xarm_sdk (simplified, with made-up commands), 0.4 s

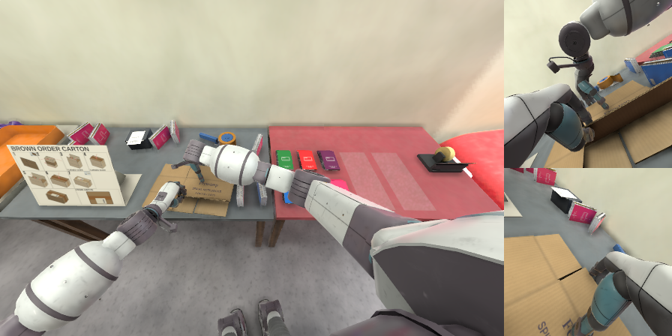R 724 115 41, -8 -1 -100, 99 14 -8, 105, tips 22 1 154, 29 130 153, 5 124 155. L 575 197 77, 41 -15 -90, -85 30 -44, 0, tips 22 -49 151, 30 -67 153, 6 -69 153. Base. Head -14 52. Camera 123 -18 766, 60 -15 -78, -25 -97 0
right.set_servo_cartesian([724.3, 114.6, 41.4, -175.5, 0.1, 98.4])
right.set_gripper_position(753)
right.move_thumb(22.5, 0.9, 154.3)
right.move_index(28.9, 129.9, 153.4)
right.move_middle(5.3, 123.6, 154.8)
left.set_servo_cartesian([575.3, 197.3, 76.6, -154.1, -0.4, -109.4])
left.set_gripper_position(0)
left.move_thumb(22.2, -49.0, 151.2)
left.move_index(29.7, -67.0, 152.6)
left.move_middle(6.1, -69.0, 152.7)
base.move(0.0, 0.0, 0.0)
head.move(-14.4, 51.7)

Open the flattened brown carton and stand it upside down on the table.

right.set_servo_cartesian([705.6, 84.1, 134.0, -175.4, -0.2, 96.4])
right.set_gripper_position(660)
right.move_thumb(21.8, 13.9, 152.7)
right.move_index(29.7, 129.8, 153.7)
right.move_middle(5.4, 121.5, 154.8)
left.set_servo_cartesian([578.7, 196.4, 83.5, -156.0, 0.1, -109.4])
left.set_gripper_position(3)
left.move_thumb(24.2, -67.6, 144.4)
left.move_index(29.7, -57.0, 148.6)
left.move_middle(6.0, -65.4, 151.0)
base.move(0.1, 0.0, 0.0)
head.move(-14.5, 51.7)
